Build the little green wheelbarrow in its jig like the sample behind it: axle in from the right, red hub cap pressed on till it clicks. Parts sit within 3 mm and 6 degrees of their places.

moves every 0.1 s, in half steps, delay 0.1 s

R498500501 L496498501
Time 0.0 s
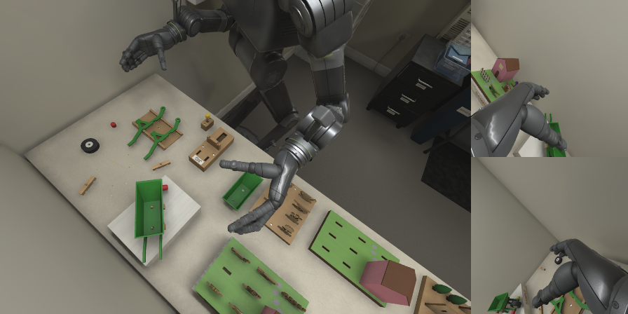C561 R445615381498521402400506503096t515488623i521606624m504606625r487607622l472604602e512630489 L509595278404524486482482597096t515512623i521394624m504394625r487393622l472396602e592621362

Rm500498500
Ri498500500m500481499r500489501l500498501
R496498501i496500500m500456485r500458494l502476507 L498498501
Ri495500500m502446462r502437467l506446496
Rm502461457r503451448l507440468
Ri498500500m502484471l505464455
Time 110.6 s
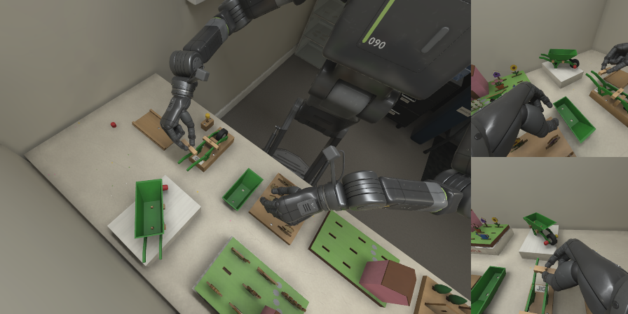C561 R485640330546577455430500428001t515535624i516557625m507545563r490543556l478542551e511599441 L540637293466583544579500561014t515473624i516433626m506457575r490460566l479461560e655608291

R524528505498482497500
R512520503499490498500t502511497
R506510501
hold
R502498499
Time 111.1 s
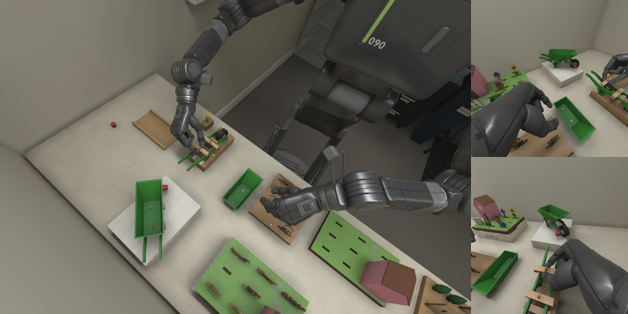C561 R489646332552575459439500421001t516535624i516557625m507545563r490543556l478542551e512599440 L540637293466583544579500561014t515473624i516433626m506457575r490460566l479461560e655608291

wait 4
R500500497
hold
hold
hold
R500500497501502502500
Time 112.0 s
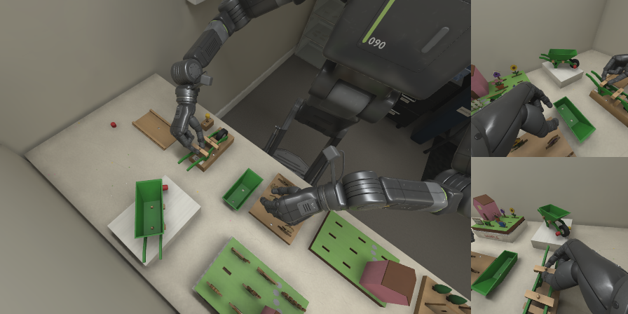C561 R489646331552575459438500421001t516535624i516557625m507545563r490543556l478542551e512600440 L540637293466583544579500561014t515473624i516433626m506457575r490460566l479461560e655608291

R501502494500506503500
R502504496
R502506499
R502508499
R502508499
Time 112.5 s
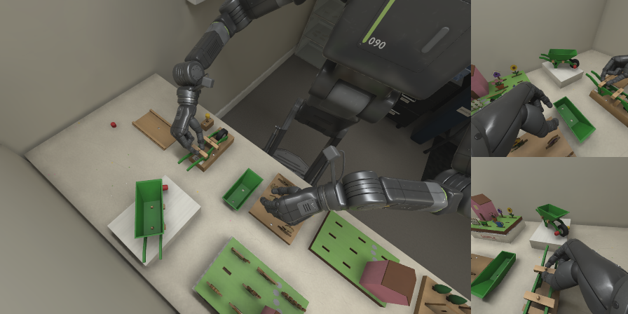C561 R489647331550576458436499423001t516535624i516557625m507545563r490543556l478542551e513601440 L540637293466583544579500561014t515473624i516433626m506457575r490460566l479461560e655608291

R502508499
R502508499
R502506499
R502504499
hold
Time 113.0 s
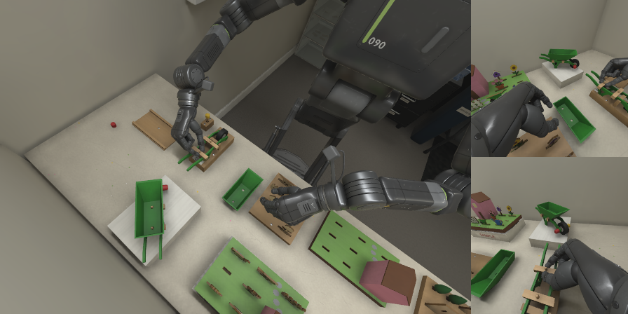C561 R489650331550576458436499423001t516535624i516557625m507545563r490543556l478542551e513602439 L540637293466583544579500561014t515473624i516433626m506457575r490460566l479461560e655608291

hold
Rt501508498i501492498
Rt500503499i500497499
Rt500499500i500501500
Rt500499500
Rt500498500i500502500
Rt500498500i500502500
Rt500495500i499506500m500500502r500499501l500499501
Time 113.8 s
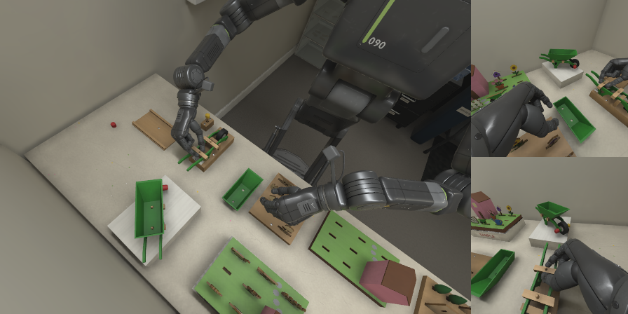C561 R489650331550576458436499423005t516532624i516560625m507545563r490543556l478542551e513602439 L540637293466583544579500561014t515473624i516433626m506457575r490460566l479461560e655608291

R502496499t500496500r500499502
Rm500499507r500498506l500499504
R500494500t500498500i500503500m500499504r500499504l501497505
R500488500t500493500i500507500m500498505r500499506l501499506
R494476502502500503500t500487500i500512500m500499504r500499505
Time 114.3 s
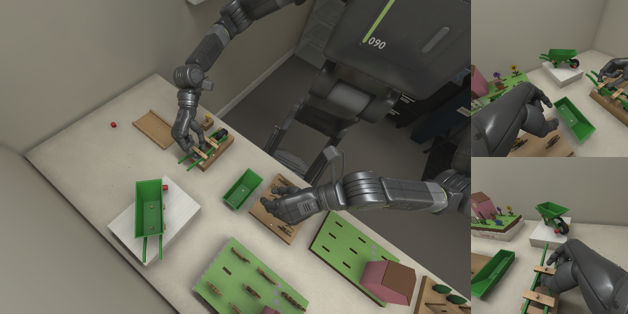C561 R489649331550576458436499423014t515527624i515568626m507543569r490541562l478539556e513601440 L540637293466583544579500561014t515473624i516433626m506457575r490460566l479461560e655608291

R482462506506500508500t500488500i500512500r500499503l500501503
R465454514511500512500m500501503r500500502l500500502
R446458521517500520500
R432470526522500526500
R425484527525500529500
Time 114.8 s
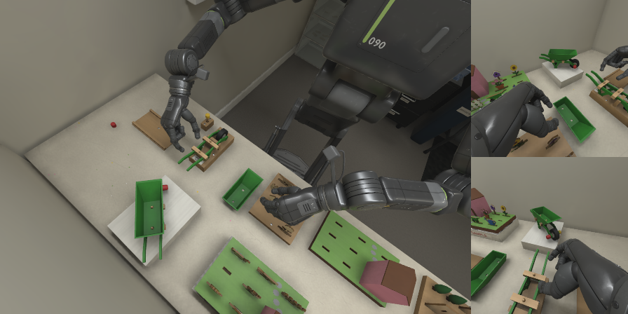C561 R478640335540586467436499423032t515515624i515580626m507543574r490540566l478539560e506593441 L540637293466583544579500561014t515473624i516433626m506457575r490460566l479461560e655608291

R425494527526500531500
R429500526526498531500
R434504525527498532500
R437506523525500533500
R437508523525500533500
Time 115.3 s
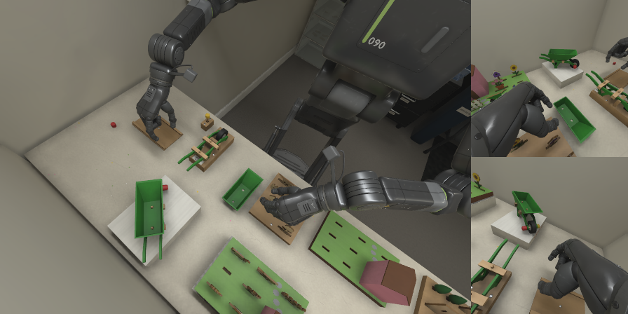C561 R459641343514598488437499422032t515515624i515580626m507543574r490540566l478539560e498586439 L540637293466583544579500561014t515473624i516433626m506457575r490460566l479461560e655608291

R440512523526500531500
R440512523526498531500
R440514523526500531500
R440516523527500532500
R440518523527500532500
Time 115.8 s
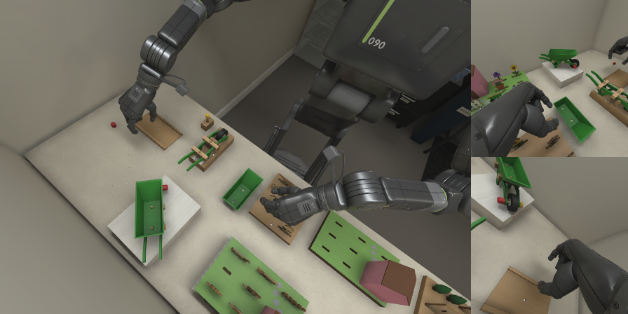C561 R442645349487599510438500422032t515515624i515580626m507543574r490540566l478539560e494585435 L540637293466583544579500561014t515473624i516433626m506457575r490460566l479461560e655608291

R440520523524498532500
R435522524525498533500
R434524525527498532500
R431526528526500531500
R432530526522500529500
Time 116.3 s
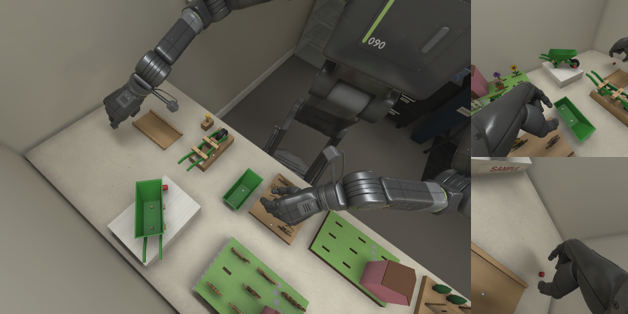C561 R424651357462587530438500421032t515515624i515580626m507543574r490540566l478539560e494589428 L540637293466583544579500561014t515473624i516433626m506457575r490460566l479461560e655608291

R440530523519500526500
R454528519514498519500
R471518512510500513500
R488512507505500506500
hold
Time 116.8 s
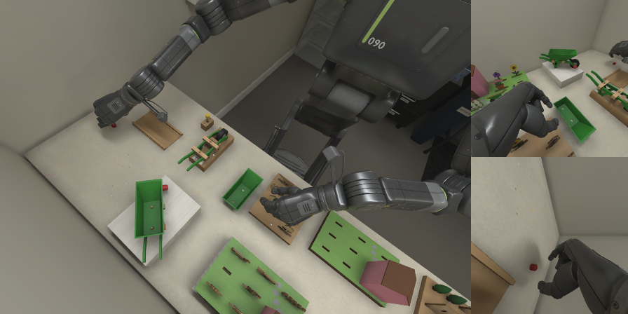C561 R412657361450577540438501421032t515515624i515580626m507543574r490540566l478539560e495595422 L540637293466583544579500561014t515473624i516433626m506457575r490460566l479461560e655608291

R503500500
hold
hold
R500506500t500502500i500499500
R500518500t500506500i500495500
R502526499
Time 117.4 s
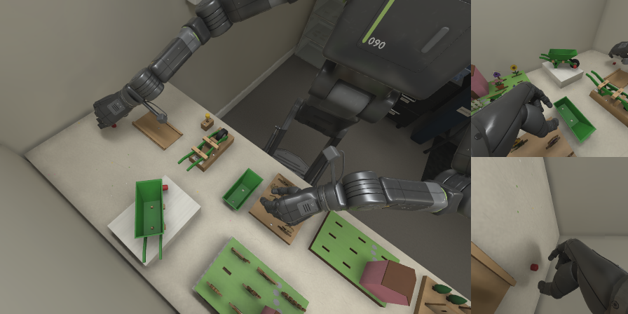C561 R412659361450577540439501421029t516517624i515578626m507543574r490540566l478539560e495596421 L540637293466583544579500561014t515473624i516433626m506457575r490460566l479461560e655608291

R502526499500498503500i500495500
R502522499t500504500i500495500
R503518500i500495500
R502512499t500504500i500495500
Rt499504500i499494500
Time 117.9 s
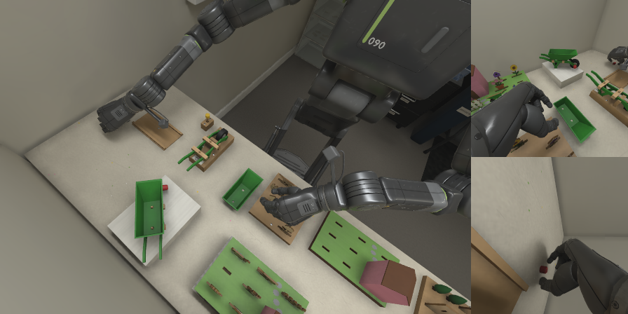C561 R412665361449576539439500421019t516523624i515570626m507543574r490540566l478539560e497599418 L540637293466583544579500561014t515473624i516433626m506457575r490460566l479461560e655608291

R500500500t499504500i499494500
Rt500504500i500494500
Rt500504500i501494500
Rt500504500i501494500
Rt500504500i501494500
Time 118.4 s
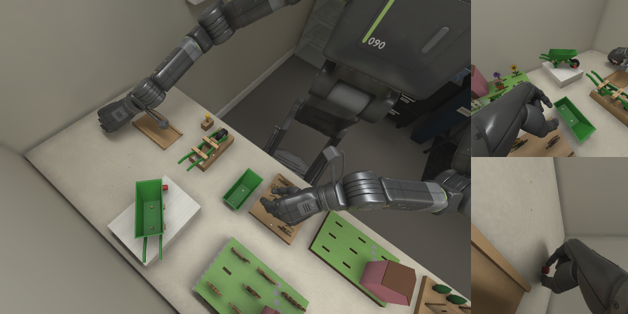C561 R412666361449576539439500421008t515529624i516561626m507543574r490540566l478539560e497599418 L540637293466583544579500561014t515473624i516433626m506457575r490460566l479461560e655608291

Rt500504500i501494500
Rt500501499i500497499
Rt500505499i500494498r500500499l501500499
Rt501510497i501491496m500500497r500500497l501500497
R504496502t501513497i502489496
